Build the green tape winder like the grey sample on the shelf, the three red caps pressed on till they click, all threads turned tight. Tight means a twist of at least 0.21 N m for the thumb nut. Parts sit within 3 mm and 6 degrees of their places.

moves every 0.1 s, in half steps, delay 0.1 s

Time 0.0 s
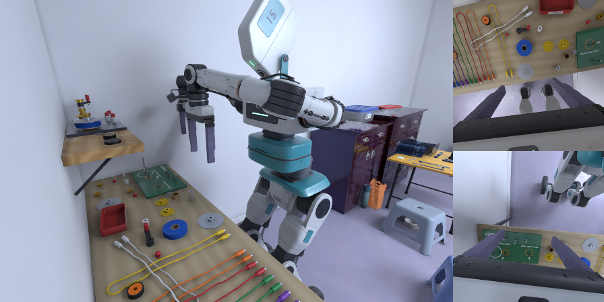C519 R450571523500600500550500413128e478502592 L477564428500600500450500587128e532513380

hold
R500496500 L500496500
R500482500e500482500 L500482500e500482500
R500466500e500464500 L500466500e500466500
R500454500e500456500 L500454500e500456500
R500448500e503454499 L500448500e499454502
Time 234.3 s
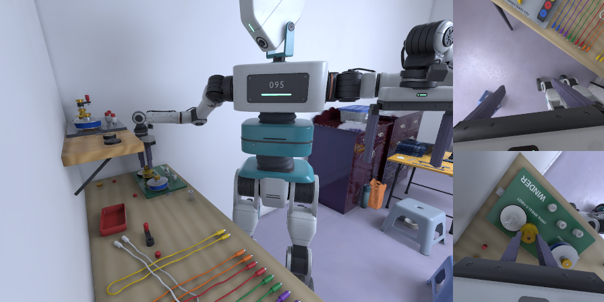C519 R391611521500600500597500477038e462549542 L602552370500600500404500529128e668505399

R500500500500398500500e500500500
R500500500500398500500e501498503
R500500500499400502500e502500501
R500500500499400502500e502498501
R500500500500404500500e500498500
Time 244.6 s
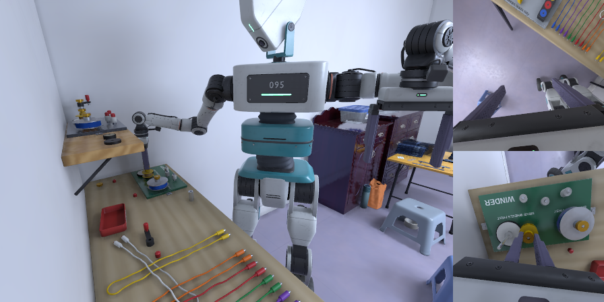C519 R391612521500600500519500402028e463560535 L602552370500600500404500529128e668505399

R497498501500602500500e499502497
R497498501500604500500e498500499
R497498501500604500500e498496504
R497498501500604500500e499502497
R497498501500604500500e501502498
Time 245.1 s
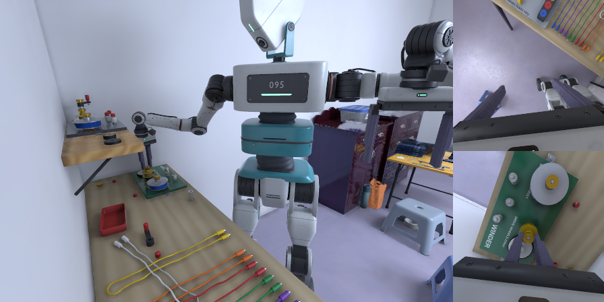C519 R391612521500600500423500437028e463560534 L602552370500600500404500529128e668505399

R497498501500602500500e501496503
R497498501500602500500e500496504
R499498502502604501500e499498502
R499498502502596501500e501502498
R499498502500560500500
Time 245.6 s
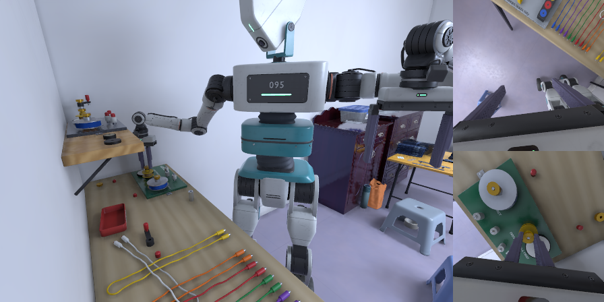C519 R391612521500600500404500527028e463560534 L602552370500600500404500529128e668505399

hold
hold
R499498502500500500500
R499498502500500500510
hold
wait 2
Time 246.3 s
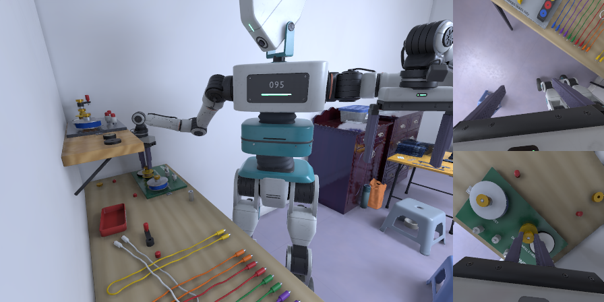C519 R391612521500600500407500536028e463560534 L602552370500600500404500529128e668505399

hold
hold
R501500498500492500500
R500500500500456500500e501482519
R500500500500418500500
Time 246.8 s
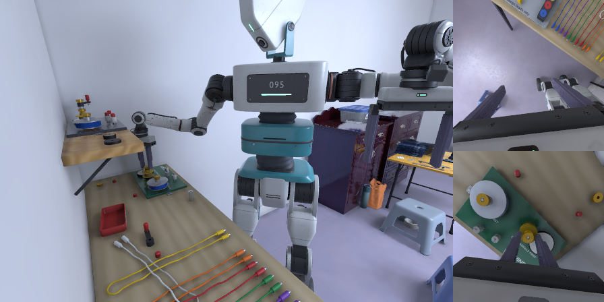C519 R391612521500600500404500530038e463559536 L602552370500600500404500529128e668505399

R500500500500402500500
R500500500500400500500
R500500500500400500500
R500500500500398500500
R501500498500398500500e500484509
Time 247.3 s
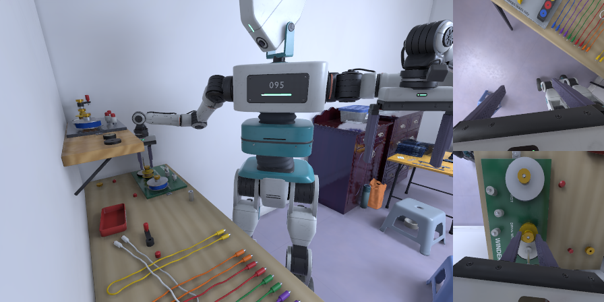C519 R390612521500600500414500450038e463552541 L602552370500600500404500529128e668505399

R500500500500400500500
R500500500500400500500e502498501
R502500501500398500500e501504498
R500500500498398499500e501506498
R499500502500398500500e499498502
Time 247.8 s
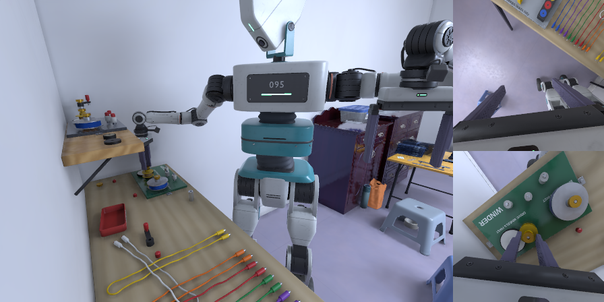C519 R391612521500600500492500400038e463549542 L602552370500600500404500529128e668505399

R500500500500400500500e500500500
R500500500500400500500e500498500
R500500500500398500500e500500500
R500500500502398501500e501504498
R500500500500398500500e500500500
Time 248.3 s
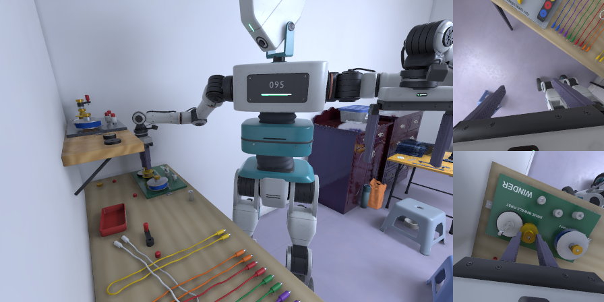C519 R391612521500600500583500445038e462549542 L602552370500600500404500529128e668505399

R500500500500398500500e500500500
R500500500500398500500e502498501
R500500500500400500500e502500501
R500500500500400500500e502498501
R500500500500398500500e502506496
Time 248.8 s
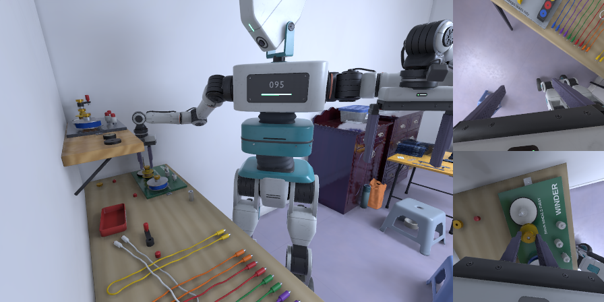C519 R391612521500600500593500537038e462549542 L602552370500600500404500529128e668505399

R500500500499398502500
R500500500500404500500e502502501
R499500502500430500500
R498502499500458500500e501504498
R500500500500480500500
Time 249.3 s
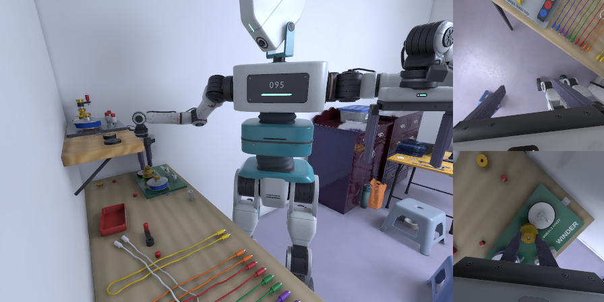C519 R391612521500600500538500592038e462549542 L602552370500600500404500529128e668505399

hold
hold
R500500500500502500481
hold
hold
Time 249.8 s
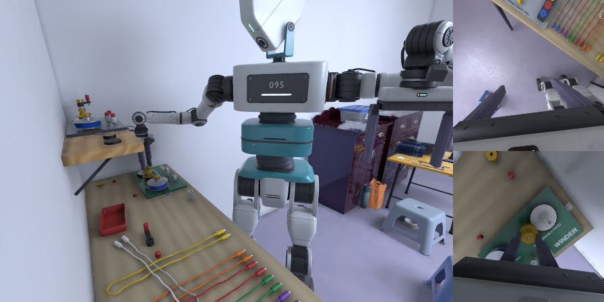C519 R391612521500600500533500594038e462549542 L602552370500600500404500529128e668505399

hold
hold
hold
R500500500500506500500
R500500500500544500500
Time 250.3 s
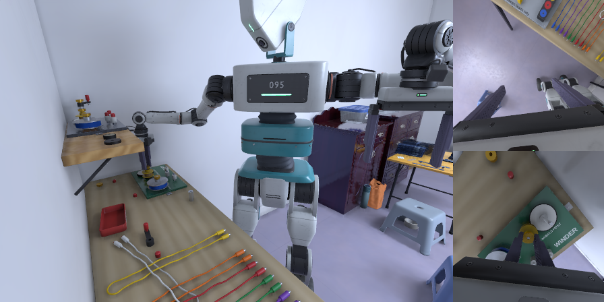C519 R391612521500600500535500594028e462549542 L602552370500600500404500529128e668505399

R500500500500584500500
R500500500500600500500
R500500500500602500500
R500500500500604500500
R498500499500604500500
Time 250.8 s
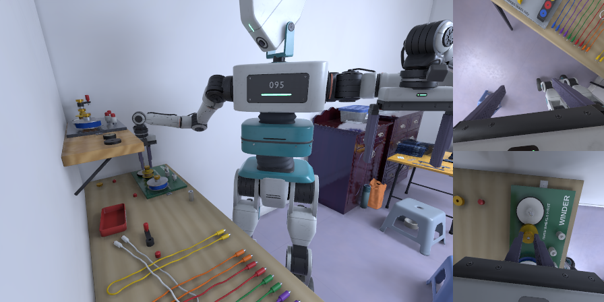C519 R391612521500600500595500531028e463557537 L602552370500600500404500529128e668505399

R498500499500604500500e500520482
R498500499500604500500e499502497
R498500499500604500500e498500499
R498500499500604500500e499502497
R498500499500604500500e499498502
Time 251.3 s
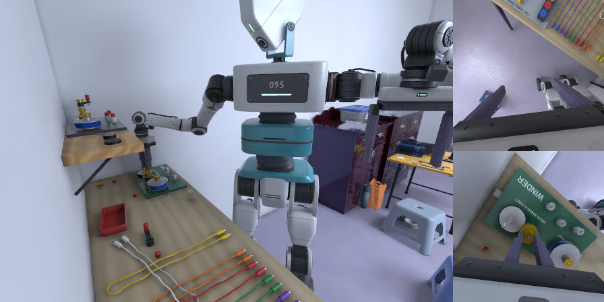C519 R391612521500600500578500438028e463560534 L602552370500600500404500529128e668505399

R498500499500604500500e498500499
R498500499500604500500e499502497
R498500499500604500500e499496502
R498500499500604500500e499494506
R497500501500604500500e498502499
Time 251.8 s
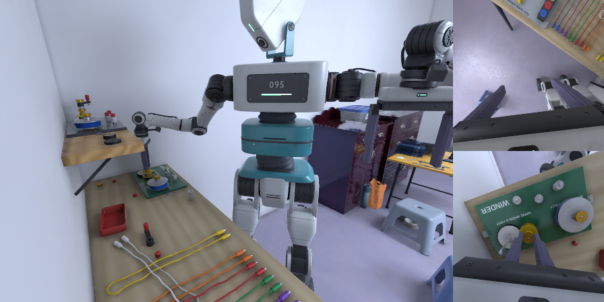C519 R391612521500600500491500400028e463559535 L602552370500600500404500529128e668505399

R497500501500602500500e499502497
R497500501500604500500e499496502
R497500501500604500500e501502498
R497500501500604500500e501502498
R497500501500604500500e501498503
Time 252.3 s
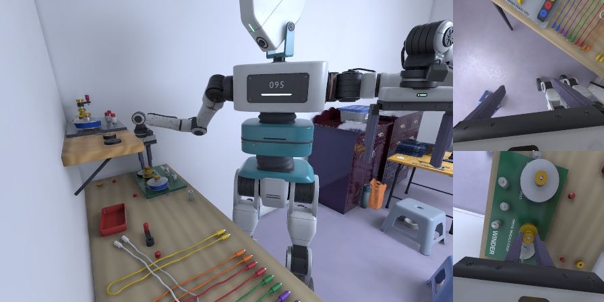C519 R391612521500600500412500452028e463560534 L602552370500600500404500529128e668505399

R497500501500604500500e501498503
R499500502502604501500e500498500
R499500502502598501500e501502498
R499500502500560500500
R499498502500520500500
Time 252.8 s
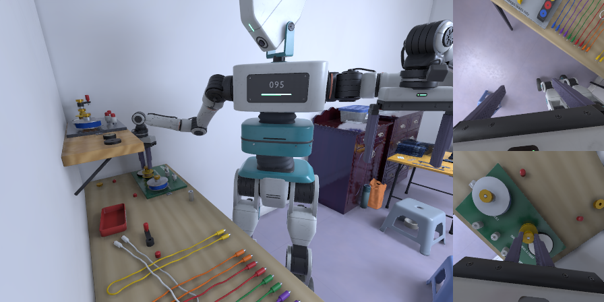C519 R391612521500600500406500534028e463560534 L602552370500600500404500529128e668505399

hold
hold
R499498502500500500510
hold
hold
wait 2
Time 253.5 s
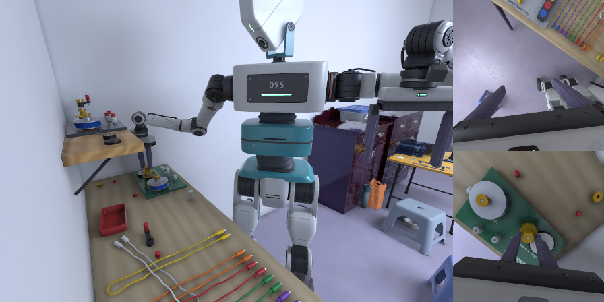C519 R391612521500600500407500536038e463560534 L602552370500600500404500529128e668505399

hold
R500502500500476500500
R500502500500432500500e501474523
R501500498500402500500
R500498500500394500500
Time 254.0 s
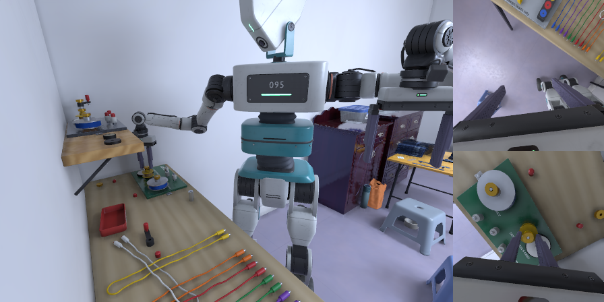C519 R391612521500600500400500493038e463556538 L602552370500600500404500529128e668505399

R500500500500394500500
R500500500500394500500
R500500500500394500500e500480513
R500500500500394500500
R500500500498392499500e501496503
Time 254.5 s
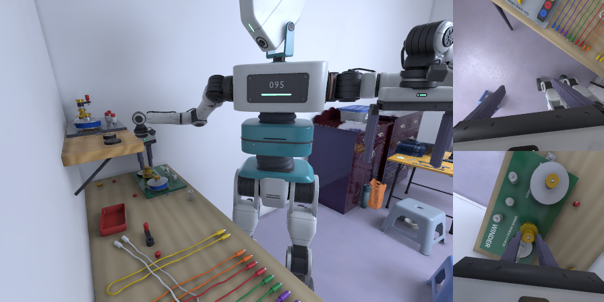C519 R391612521500600500453500412038e462548543 L602552370500600500404500529128e668505399

R500500500500392500500e501502498
R500500500500394500500e502506496
R500500500500394500500e501504498
R500500500500394500500e500502500
R500500500500392500500e501498503
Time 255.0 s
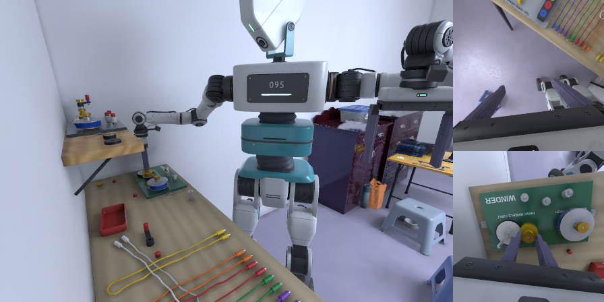C519 R391612521500600500550500414038e462549542 L602552370500600500404500529128e668505399

R500500500500392500500e501496503
R500500500500394500500e501502498
R500500500500394500500e501502498
R499500502500394500500e503504499
R499500502500394500500e501496503
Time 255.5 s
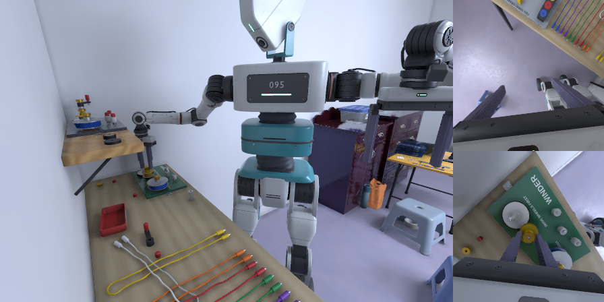C519 R391612521500600500600500497038e462549542 L602552370500600500404500529128e668505399

R500500500500392500500e502500501
R500500500499410502500
R500502500499442502500e502500501
R500502500500470500500
hold
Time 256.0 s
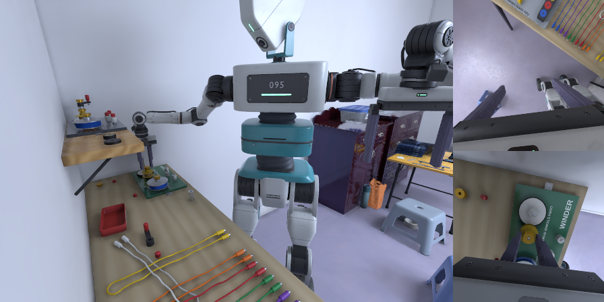C519 R391612521500600500579500561038e462549542 L602552370500600500404500529128e668505399

Re502506496
hold
R500500500500500500481
hold
hold
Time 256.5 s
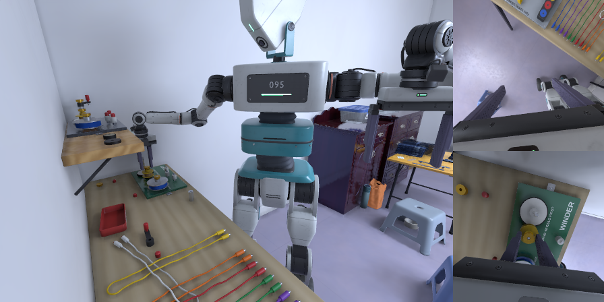C519 R391612521500600500579500562038e462550542 L602552370500600500404500529128e668505399

hold
hold
hold
R500498500500524500500
R500498500500564500500
R500498500500590500500
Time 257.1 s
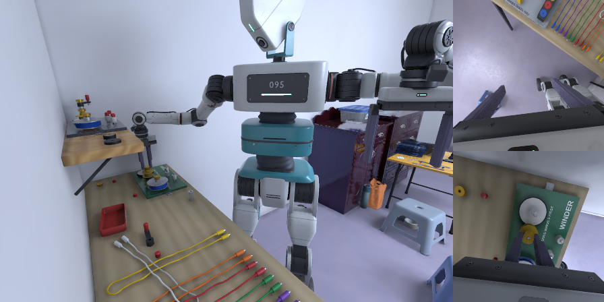C519 R391612521500600500586500550028e463551541 L602552370500600500404500529128e668505399

R498498499500598500500
R498498499500600500500
R498498499500602500500
R498498499500600500500e499522481
R498498499500600500500e498514487
